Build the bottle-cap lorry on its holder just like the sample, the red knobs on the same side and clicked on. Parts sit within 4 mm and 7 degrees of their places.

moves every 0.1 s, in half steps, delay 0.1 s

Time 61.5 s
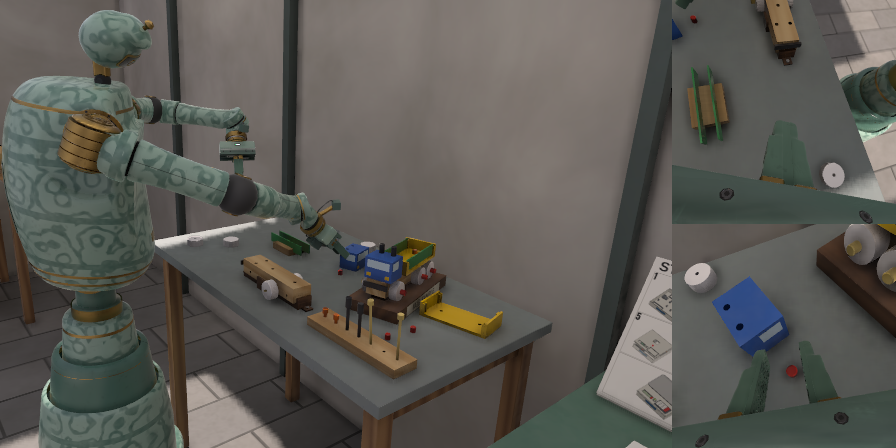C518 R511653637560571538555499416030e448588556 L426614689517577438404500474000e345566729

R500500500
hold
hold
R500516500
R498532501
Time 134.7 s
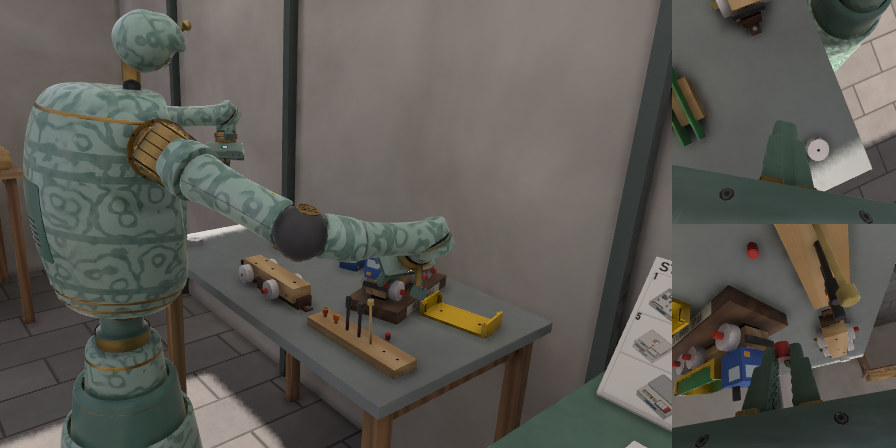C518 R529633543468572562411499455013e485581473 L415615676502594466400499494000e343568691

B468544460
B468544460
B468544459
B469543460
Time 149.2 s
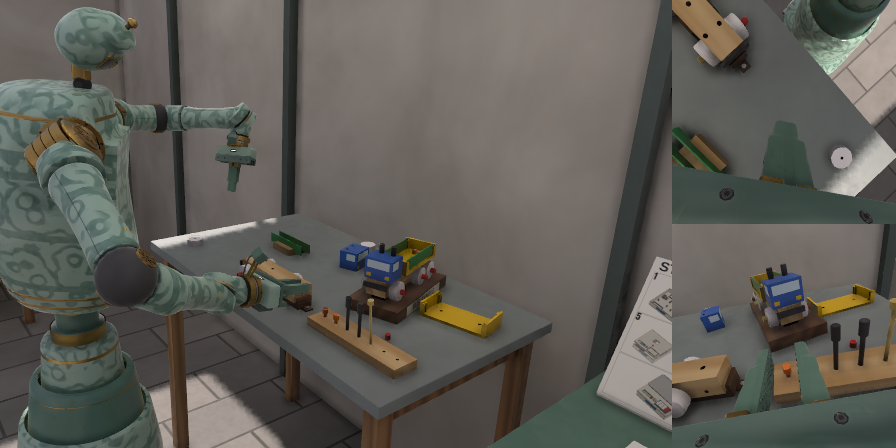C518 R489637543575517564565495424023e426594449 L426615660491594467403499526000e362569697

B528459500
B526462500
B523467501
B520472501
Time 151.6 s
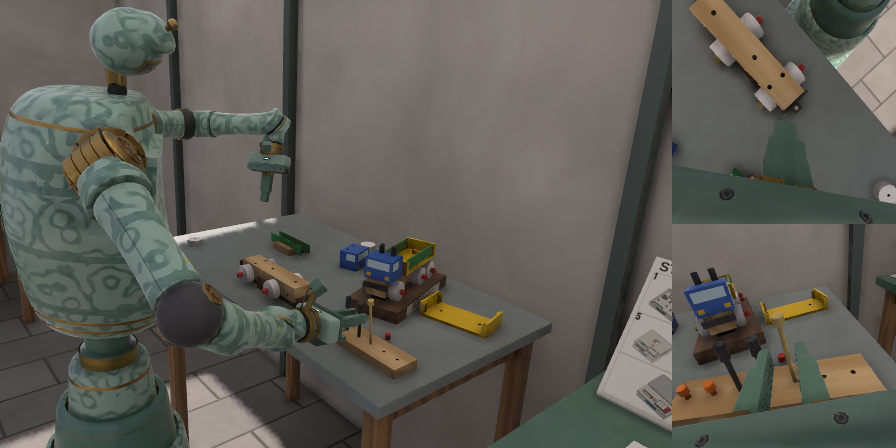C518 R518644523575517564566494425023e453598430 L452615638491594467403499525000e388569674

R526510521
R522506518
R519502515
R515502513
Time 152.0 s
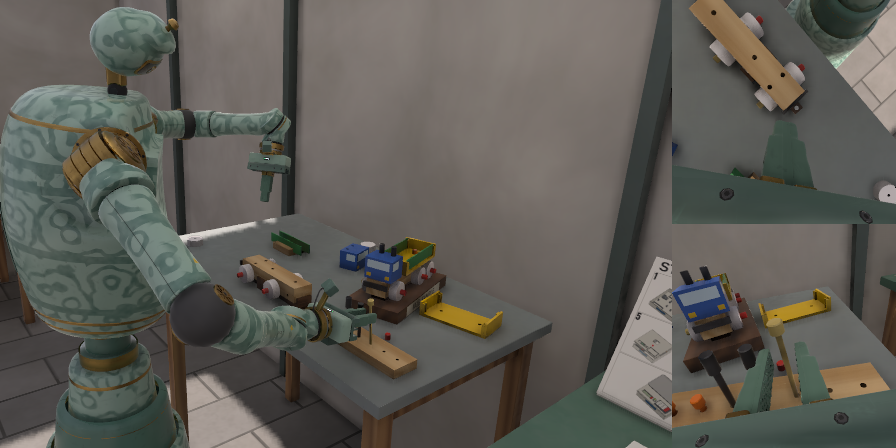C518 R524646528575517564566494425023e456601435 L452615638491594467403499525000e388569674

R508502507
hold
hold
R500500500
R500500500502500499477
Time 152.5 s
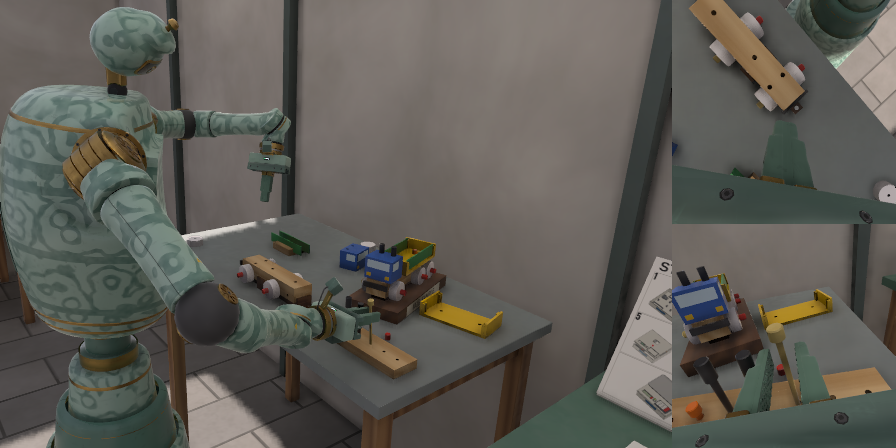C518 R525646529575517564565494425023e458601437 L452615638491594467403499525000e388569674

hold
hold
hold
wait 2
R498488501
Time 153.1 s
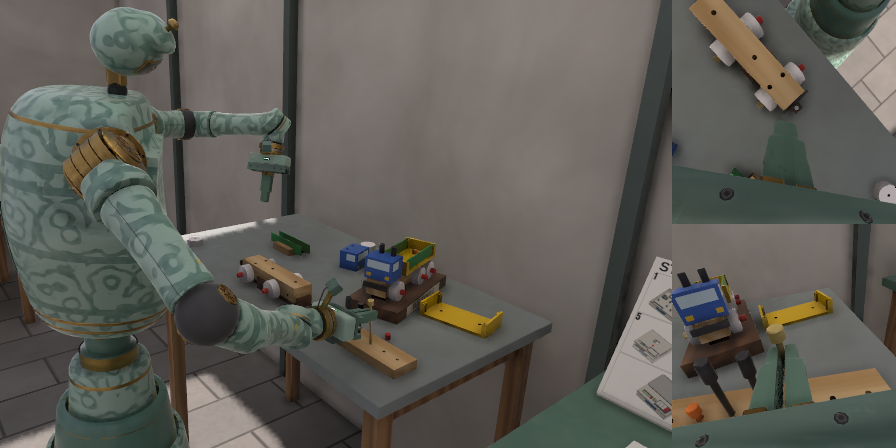C518 R525646529575516564565495425005e458601438 L452615638491594467403499525000e388569674

R498474501
R497460499
R499452498
R500436500
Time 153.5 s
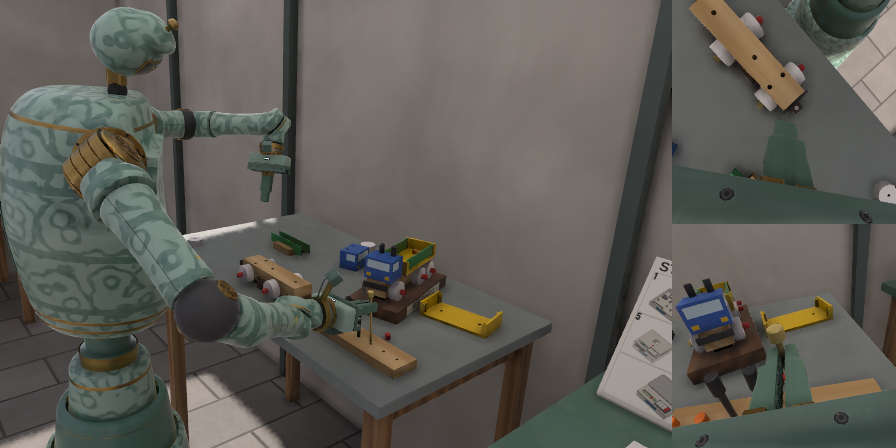C518 R525640529575517564565495424005e458599436 L452615638491594467403499525000e388569674

R500420500e514452480
R498414501
R500422500
R500440500
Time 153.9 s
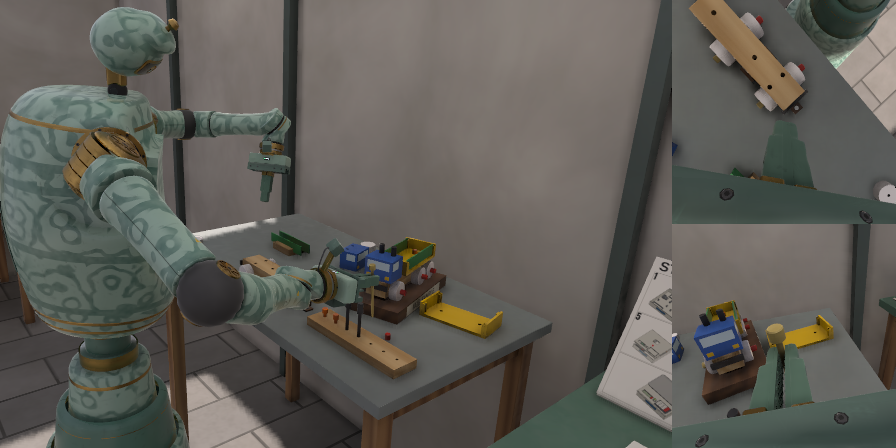C518 R525623529575517564565495424005e460590432 L452615638491594467403499525000e388569674

R500460500
R500480500
hold
hold
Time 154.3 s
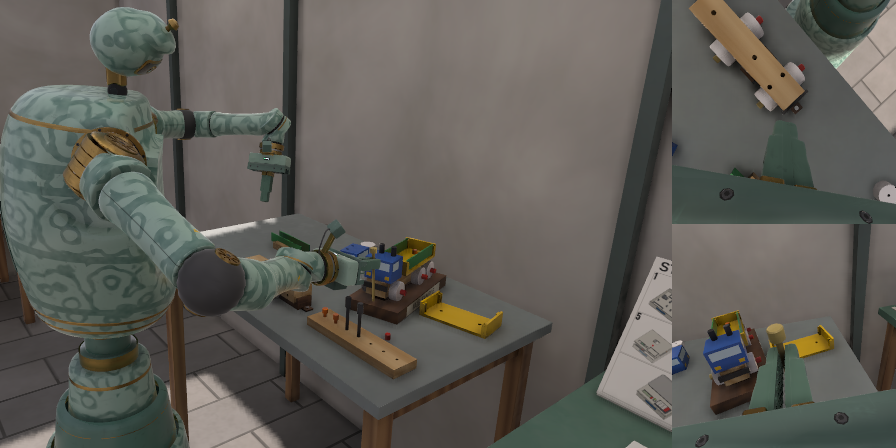C518 R525616529575517564565495424005e461585430 L452615638491594467403499525000e388569674

hold
B500501501
B500504505
B499510510
B498516515
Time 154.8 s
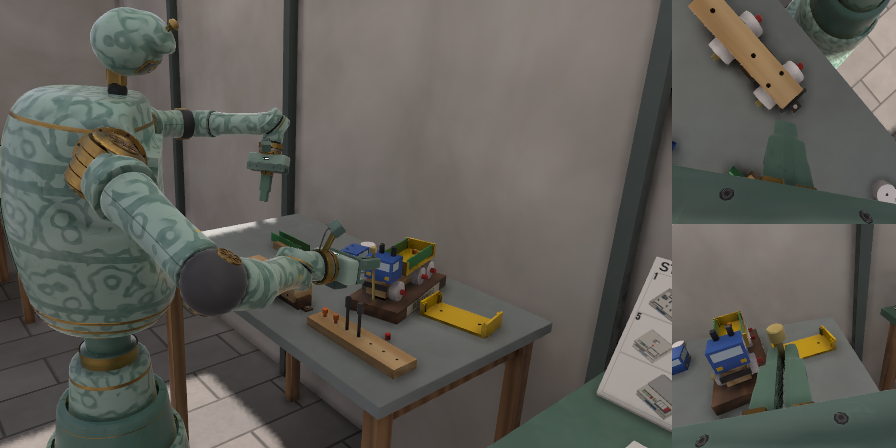C518 R525616531575516564566495425005e462585431 L451615639491594467403499525000e387569675

B497521520
B497526526
B496531531
B495536535
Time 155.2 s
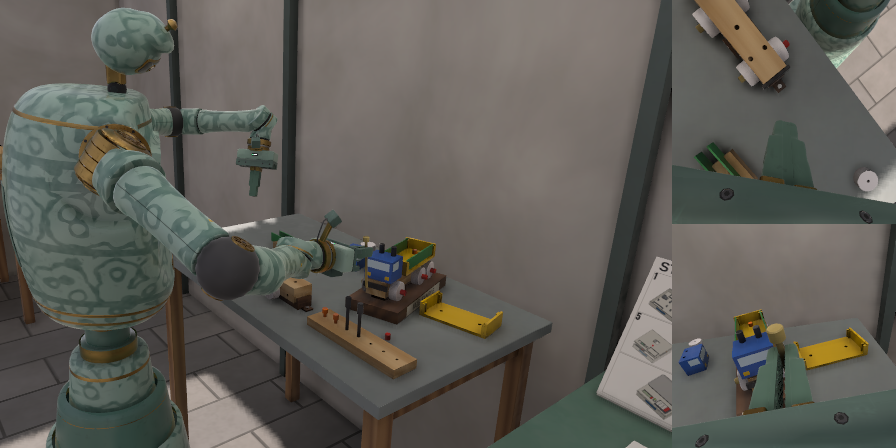C518 R522616550570516569571495429005e464585444 L440615653493594467402499518000e376569683

B494540539
B493544543
B493547547
B493550550
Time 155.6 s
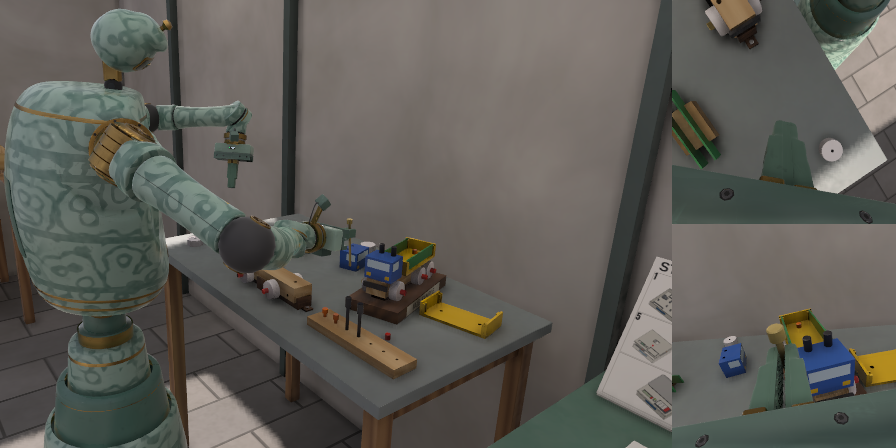C518 R512616582562516577578495438005e467585469 L419615675497594466400499507000e353569697

B492553552
B491555554
B491557556
B491558557
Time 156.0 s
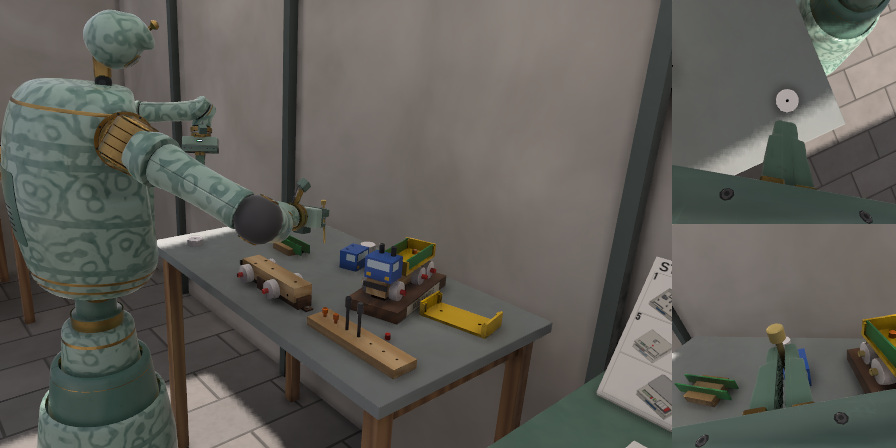C518 R494616623549516585587495451005e467585503 L388615700502594466400499491000e320569711

B491558557
B490558557
B490557557
B491556556
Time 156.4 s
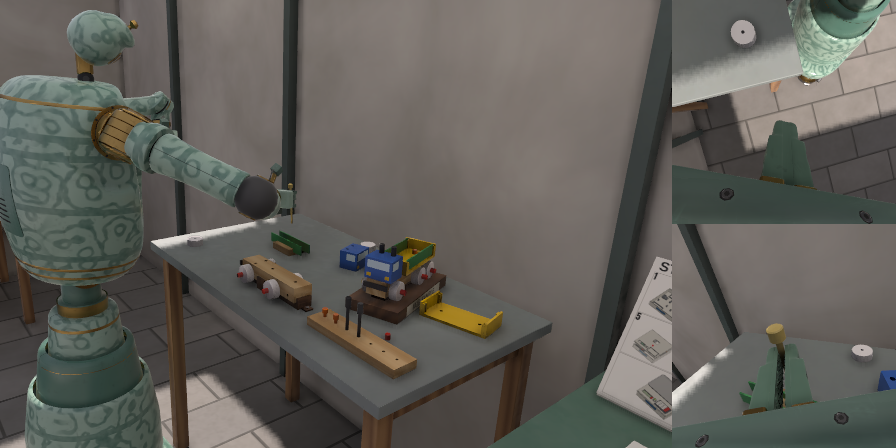C518 R467616663535516592594495466005e461585540 L350615722508594467403499475000e281569721

B492555554
B492553551
B492550549
B493547546
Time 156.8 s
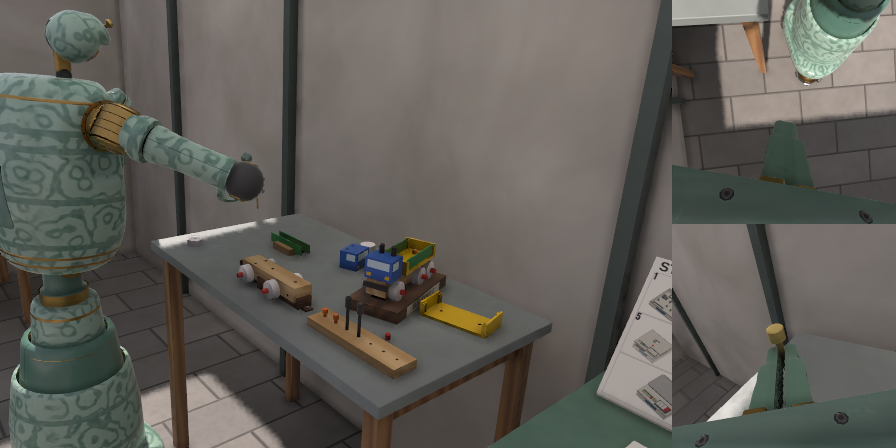C518 R436616696520517597598495481005e449585574 L311615736513594468408499460000e243569724

B494543543
B494539539
B495535535
B496531530
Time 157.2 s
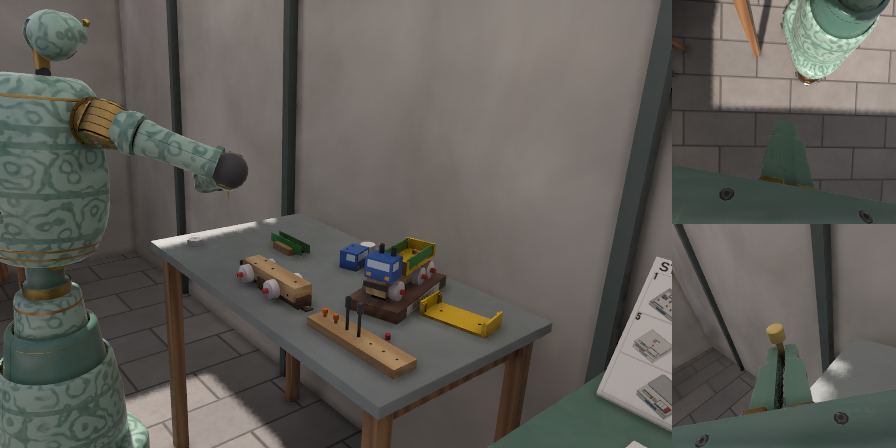C518 R409616718508517598600495492005e436585599 L280615742517594470414499450000e213569723

B497525525
B497520520
B498515515
B499510509
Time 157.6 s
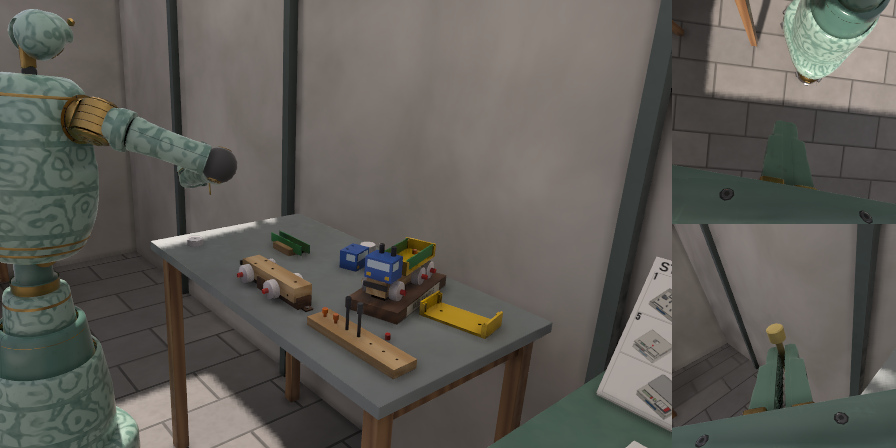C518 R393616729501516599600495499005e427585614 L263615744519594471417499444000e194569720

hold
hold
hold
hold
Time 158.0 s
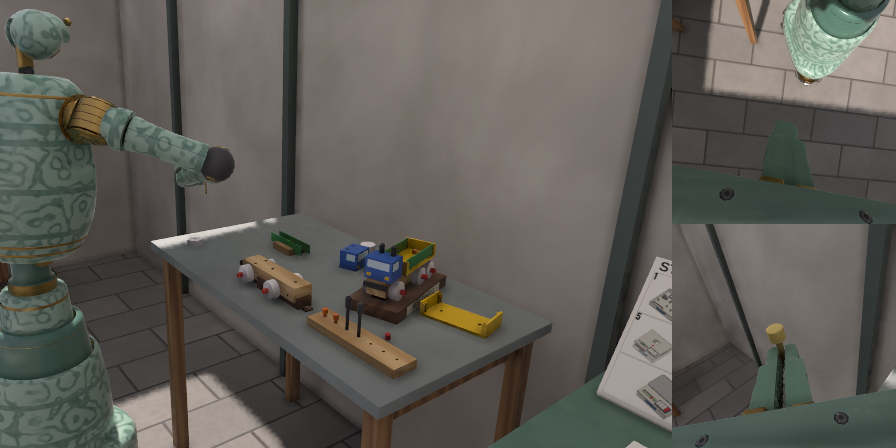C518 R390616730500516599600495501005e424585617 L260615745519594472418499443000e190569719

hold
R495508485500506500500
R491516469500514500500
R484526445499524503500
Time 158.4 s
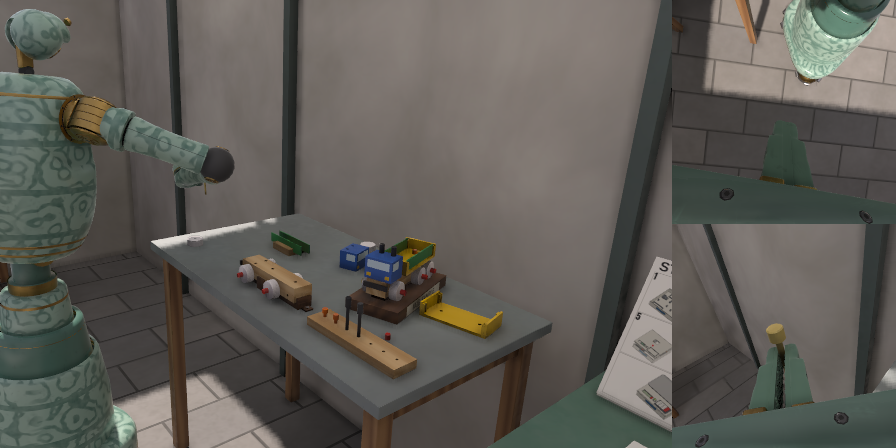C518 R390617728503517599600495498005e424586616 L260615745519594472418499443000e191569719

R479536430499534503500
R476544416497544504500
R474546406497550504500
R473548400497554504500
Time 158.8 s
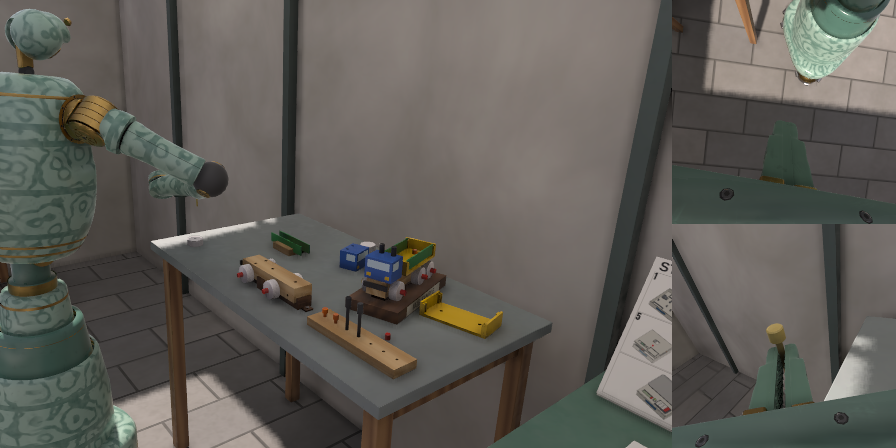C518 R386624713527518594596497473005e421595612 L260615745519594472418499443000e191569719

R473546400499554503500
R475542408499548503500e425588474
R478538419501540502500
R483530442501528502500
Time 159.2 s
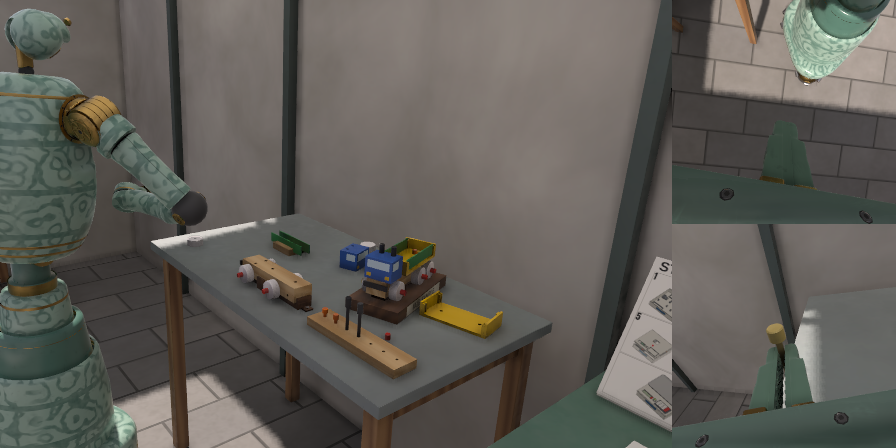C518 R380632694557520580582498442005e408613607 L260615745519594472418499443000e191569719

R488520461500518500500
R495510480
R498506492
hold
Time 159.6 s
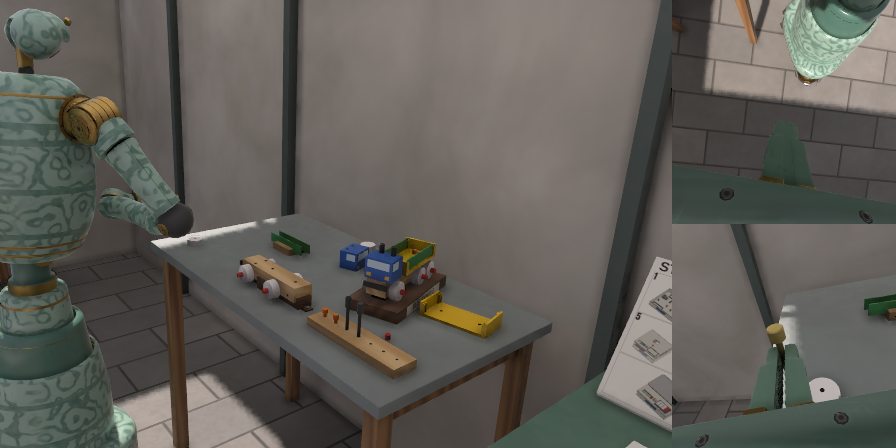C518 R378635687565520573575499434005e399620603 L260615745519594472418499443000e191569719

hold
hold
hold
R498502501
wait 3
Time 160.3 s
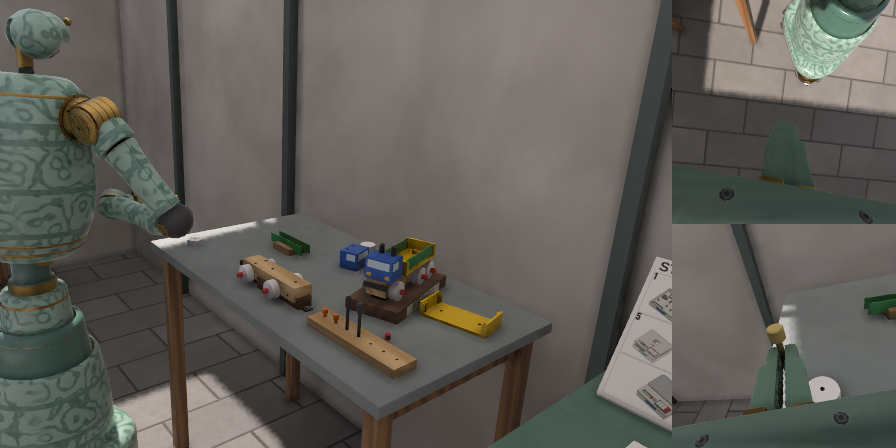C518 R378636687565520573575499434005e399621603 L260615745519594472418499443000e191569719

R517504503
R534506506
R546508507
R547510506
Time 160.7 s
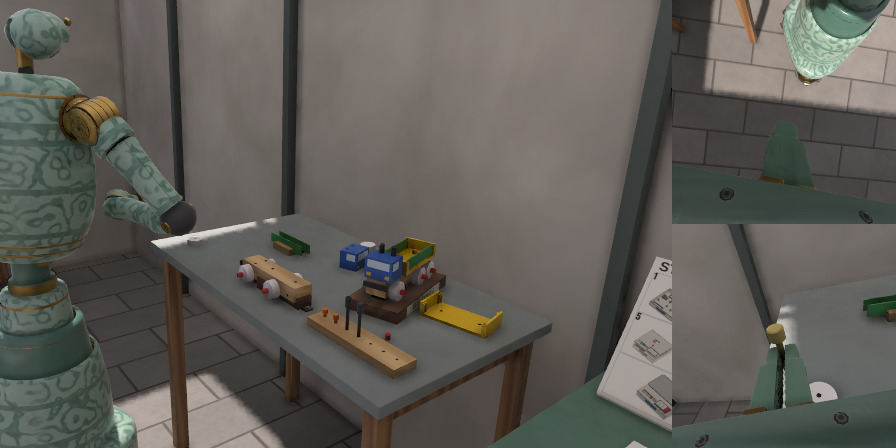C518 R382637688565520573575499434005e401619603 L260615745519594472418499443000e191569719

R545510505
R537512502
R521514501
R507518501
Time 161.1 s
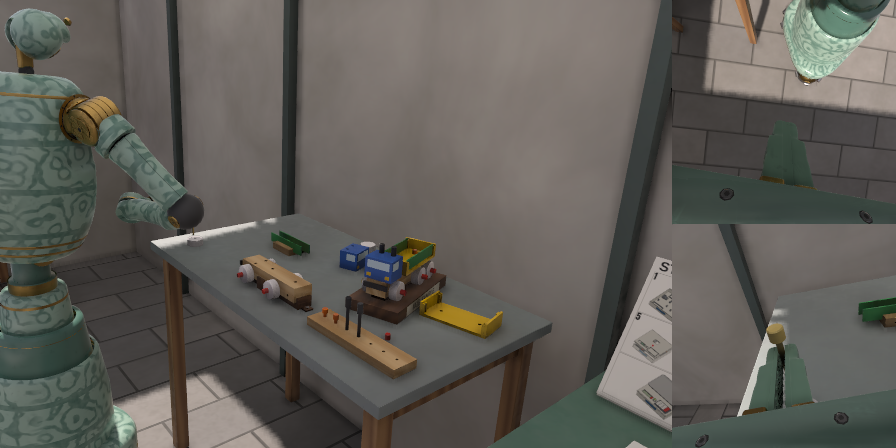C518 R391639689565520573575499434005e407614601 L260615745519594472418499443000e191569719

R500520500
R499518498
R499518498
R500520500
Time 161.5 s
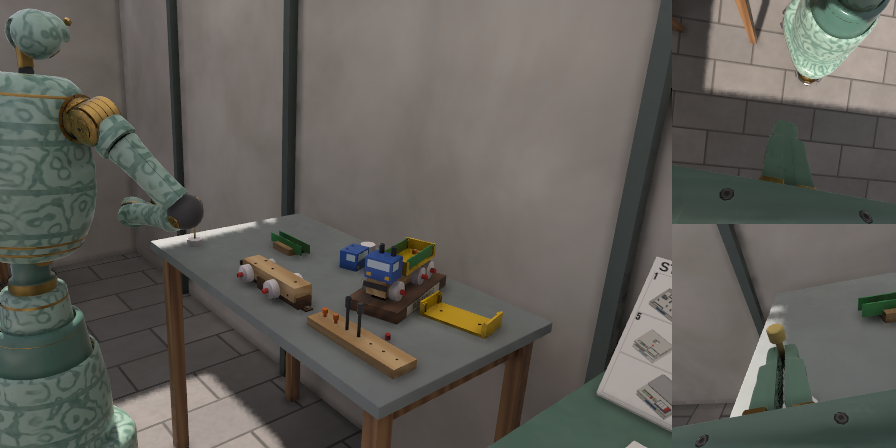C518 R391642689565520573575499434005e407614601 L260615745519594472418499443000e191569719

R500522500
R500520500
R499512498
R499506498
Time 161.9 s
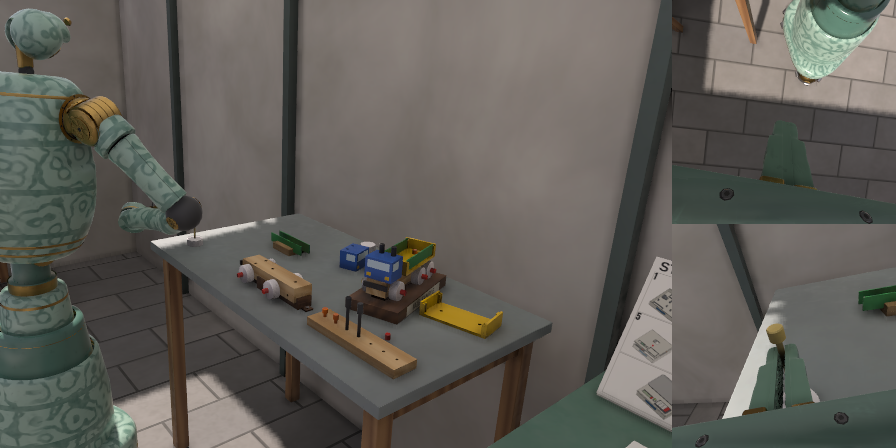C518 R391646689565520573575498434005e406615601 L260615745519594472418499443000e191569719

hold
hold
R505502506492502506500e510492511
R512502514483502515500e518486514
R519504520475500521500
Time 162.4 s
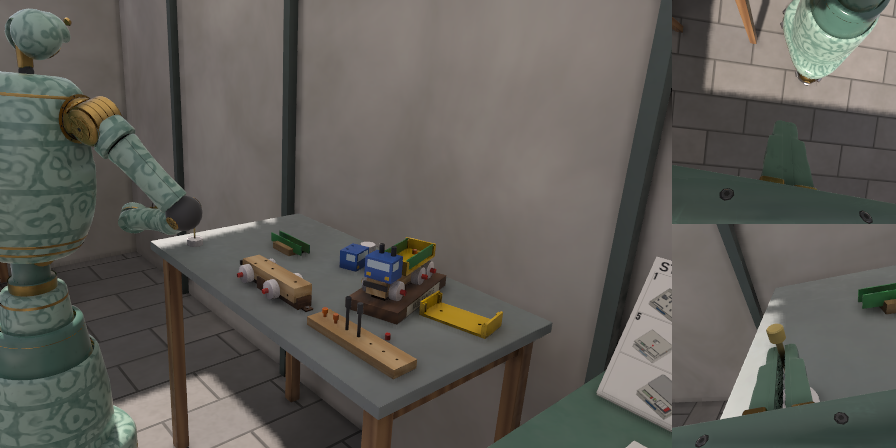C518 R392646689565522573575498434005e406614602 L260615745519594472418499443000e191569719

R520508519470500526500
R519510520468500529500
R519514520467500532500
R519516520467500532500
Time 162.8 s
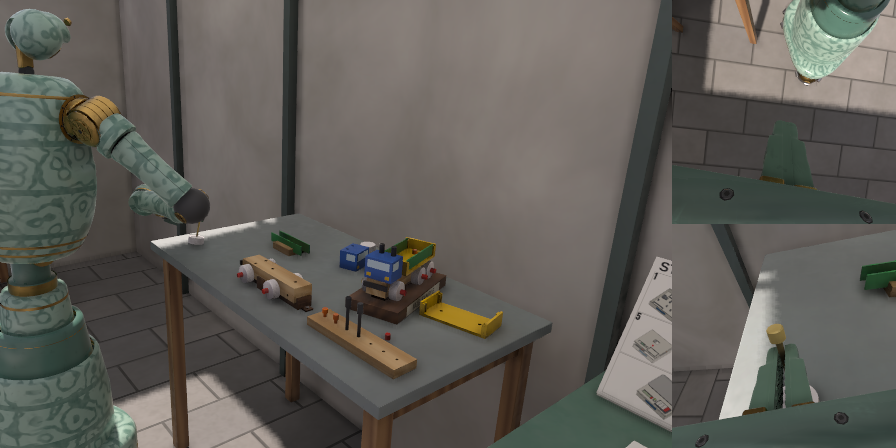C518 R395648693561544566574498433005e410610605 L260615745519594472418499443000e191569719

R516520519465500533500
R515522517461500535500
R513526514460500535500
R511528513460500537500
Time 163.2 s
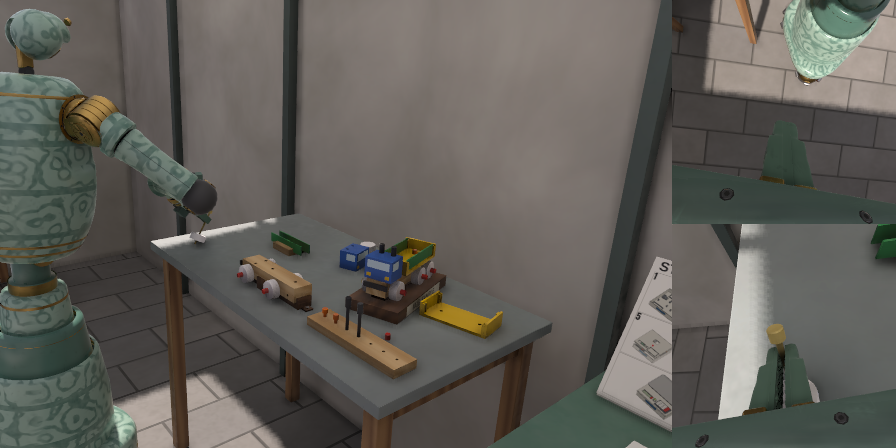C518 R400652697546574549575498433005e414606611 L260615745519594472418499443000e191569719

R510528511460500537500
R510524511460500537500
R510522511460500535500
R510520511461500535500
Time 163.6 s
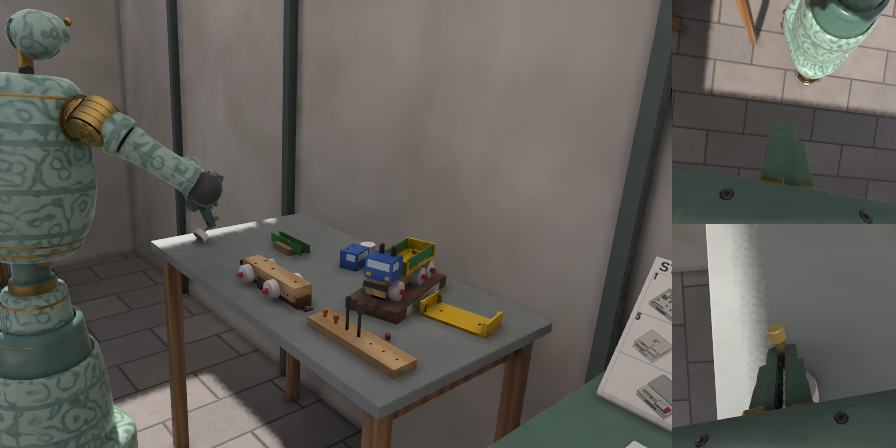C518 R402657700524594524575497434005e415602620 L260615745519594472418499443000e191569719

R510520511463500534500
R509522509464500536500
R505522506463500534500
R501510502461500535500
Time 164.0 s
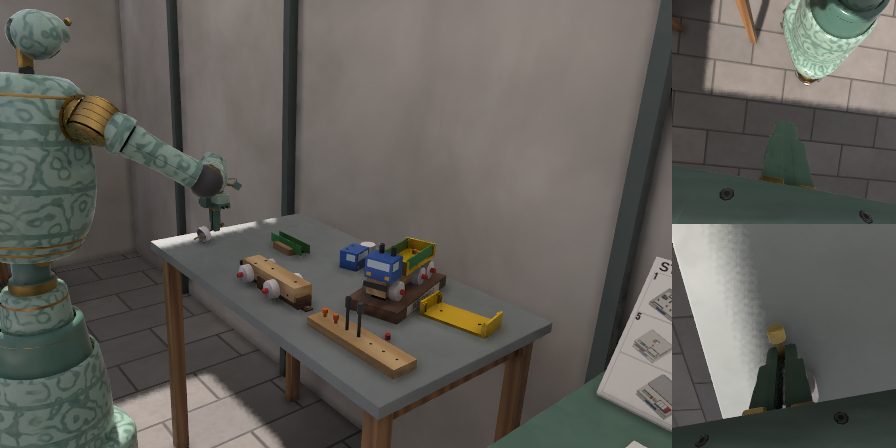C518 R405662702499600496575498434005e413600633 L260615745519594472418499443000e191569719

R499486498461502535500
R499446498475502521500
R499418498490500507500
R500424496
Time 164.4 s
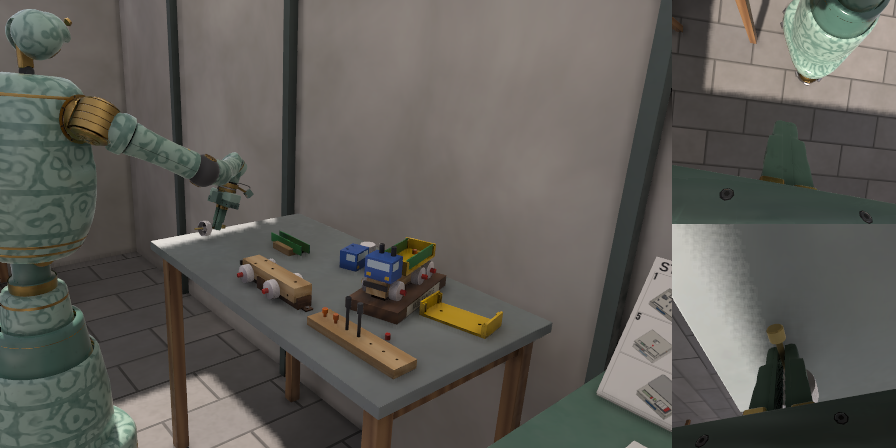C518 R405659703478593472575498434005e408596647 L260615745519594472418499443000e191569719

R500448496498500501500
R499476498
R500492500
hold
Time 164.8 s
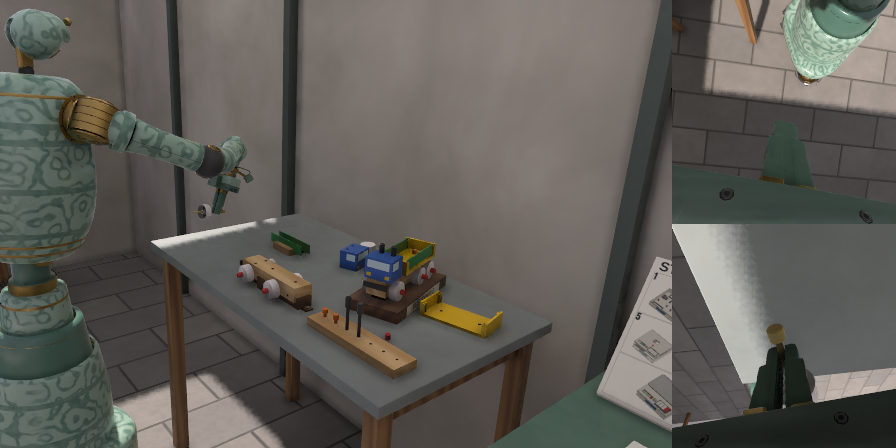C518 R405647702477593471575498434005e412590647 L260615745519594472418499443000e191569719

hold
hold
B500495496
B501486489
B502475481
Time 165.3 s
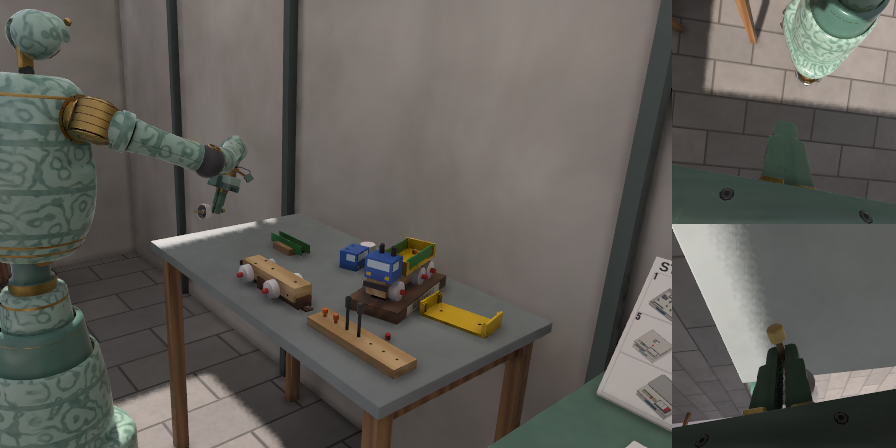C518 R405646702477593471575498434005e413590646 L260615745519594471418499443000e192569719

B503465474
B503456467
B503449461
B503443456
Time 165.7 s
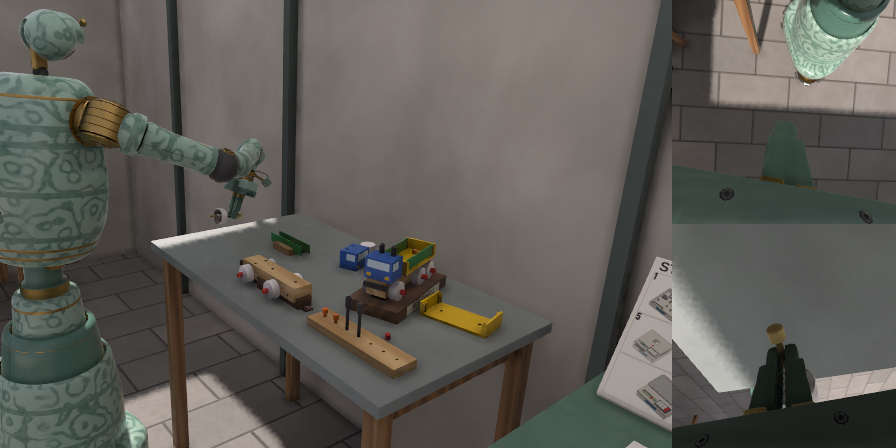C518 R424646688475593473570498428005e427590632 L282615741517594470414499449000e211569721

B504438453
B504434451
B503433450
B503434450
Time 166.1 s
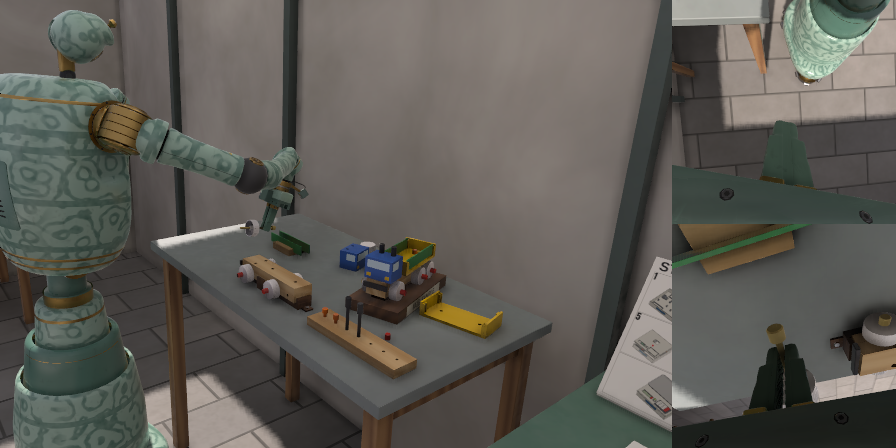C518 R454647660472593477560498420005e450590603 L321615731513594468408499461000e248569720

B503438453
B503442457
B503448461
B503456466
